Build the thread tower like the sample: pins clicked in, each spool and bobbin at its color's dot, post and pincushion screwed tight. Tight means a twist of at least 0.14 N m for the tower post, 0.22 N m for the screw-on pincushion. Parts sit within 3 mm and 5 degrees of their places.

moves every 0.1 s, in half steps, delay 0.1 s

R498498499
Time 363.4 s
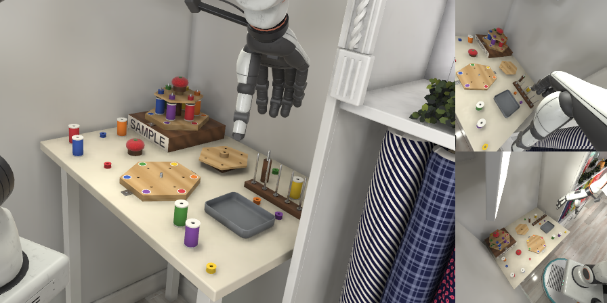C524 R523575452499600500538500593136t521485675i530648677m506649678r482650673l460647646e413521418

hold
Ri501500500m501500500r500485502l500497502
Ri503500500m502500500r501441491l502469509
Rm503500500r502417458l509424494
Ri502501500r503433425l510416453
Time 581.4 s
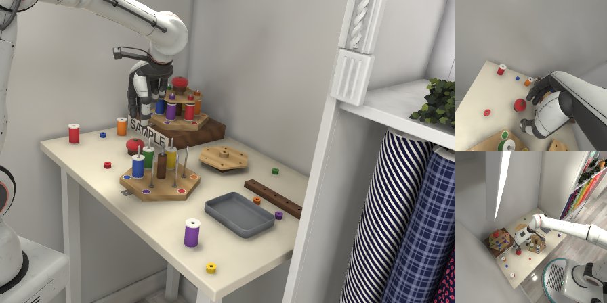C524 R453617549499600499462501592052t521530677i534603678m509603678r486557594l469556585e416523438

R453518594503500499500
R453516594
R455516593
R460516584504500499500
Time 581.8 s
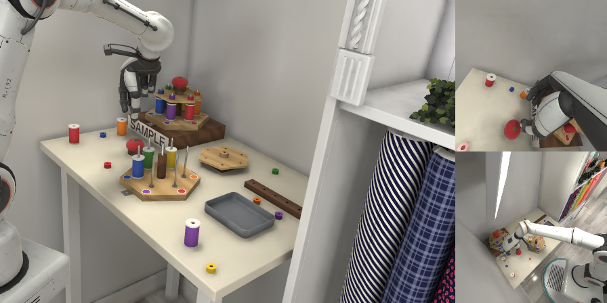C524 R441621573500600498461502592052t521530677i534603678m509603678r486557594l469556585e418530455

R464514572
R471512558
R477514545
R486516529
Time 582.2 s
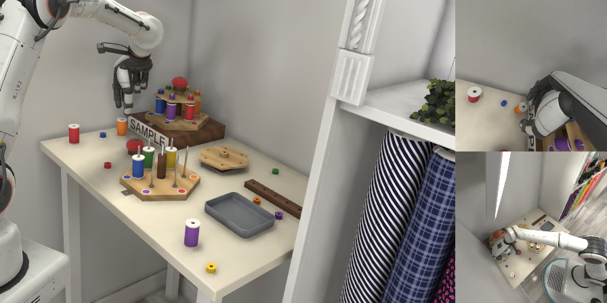C524 R434624587500600498461502592052t521530677i534603678m509603678r486557594l469556585e418534464

R493514515504500499500
R499510504
hold
hold
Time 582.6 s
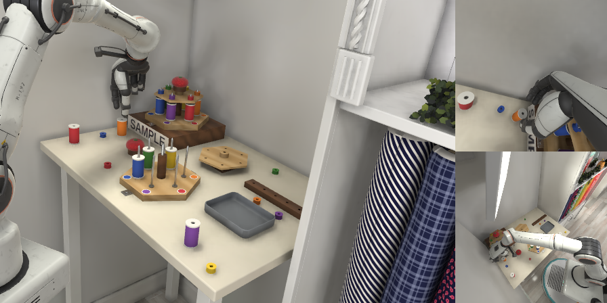C524 R432628591500600499461501592052t521530677i534603678m509603678r486557594l469556585e418536467

hold
hold
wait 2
R501496496
hold
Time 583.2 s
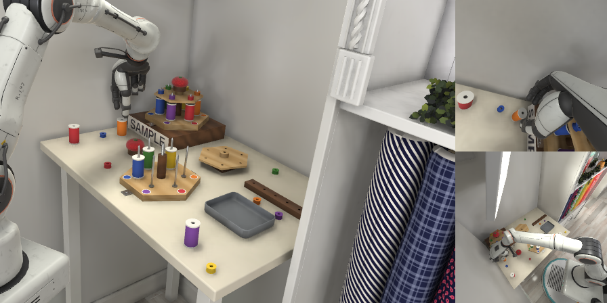C524 R432628591500600500461500592052t521530677i534603678m509603678r486557594l469556585e418536467

hold
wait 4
R497516495t500506500i500496500m500495500
R496534494
R496540494t500505500i500496500m500495500
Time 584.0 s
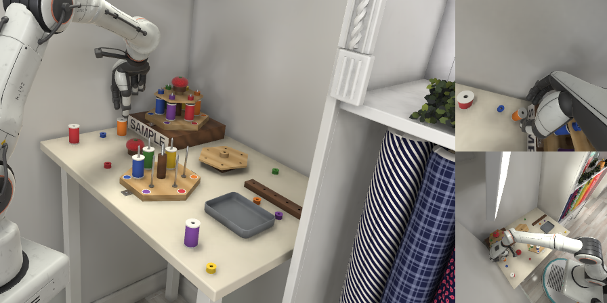C524 R432630591500600500461500592046t522533677i534601678m509600678r486557594l469556585e418536467

R499532497t500505500i500496500m500495500
R501522498t500504500i500496500m500495500
R501516496t500505500i500496500m500495500
R501506496t500505500i500496500m500495500
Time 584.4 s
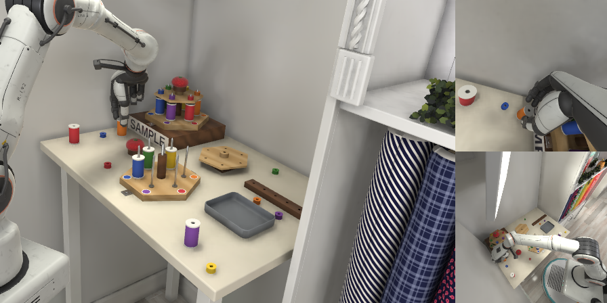C524 R431637591500600500461500592034t522539677i534596678m509593678r486557594l469556585e419537468

R501502498t500505500i500496500m500495500
Rt500505500i500496500m500495500
Rt499500500i500496500m501500500
Ri500496500
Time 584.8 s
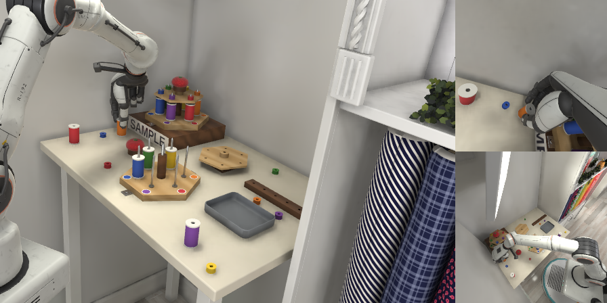C524 R431638591500600500461500592025t522543677i534591678m509589678r486557594l469556585e419537469

Ri500496500
Rt501508498i500500499m499496499r500500499l501500499
Rt502513497i499498499m499494498r500500496l501501496
R501496496t502513497
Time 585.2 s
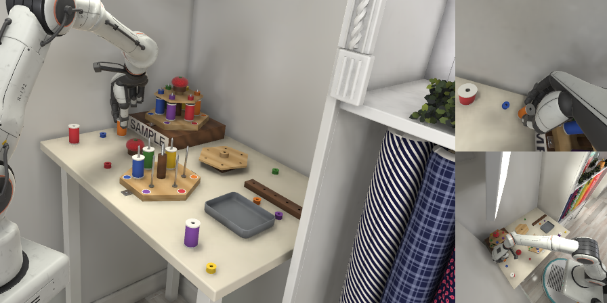C524 R431638591500600500461500592024t521544677i534590678m509589678r486557593l470556584e419537469

R504482493500502500500t501511497i499496499r500500496l501501496
R511466487500506500500t500510497i499495498m500494498r500500496l501501497
R525454468500516500500t500510497i499494498r500500496l501501497
R539450450500524500500t500511497r500501496l500501497
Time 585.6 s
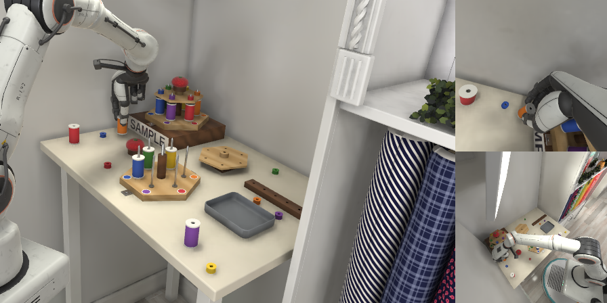C524 R433633589500600500465500594023t522545676i533590677m509589678r486557588l470557579e418534464

R551452433500530500500t500512497m500493498r500501496l500500497
R561456423500534500500t500514496i499493498m500493497r499501496l500501497
R564460418500536500500m500492497r499501496l500501497
R566462420498536499500l500501497
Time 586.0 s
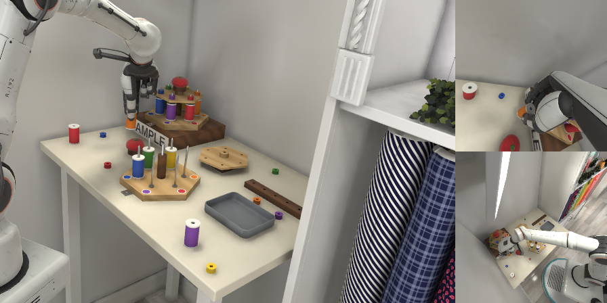C524 R445623574500600501488499599022t522545676i533590677m509588678r486558583l470558575e415526448

R566462418498536499500r500502498l500501498
R564462420498536499500
R564462418496536499500
R566462418496536499500t499514496r499502499
